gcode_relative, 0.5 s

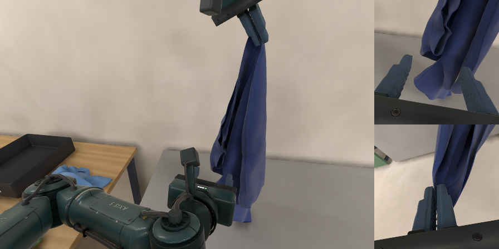R 543 -72 813, 37 -56 -74, 38 82 -43, 4. L 424 3 535, 92 -18 -34, -18 -98 2, 64. Base. Head 9 29. Camera 120 14 831, 87 13 -48, 15 -99 0

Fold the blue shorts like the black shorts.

T1 G91 G1 X0.0 Y0.0 Z0.0 A0.0 B0.0 C0.0 S6.1
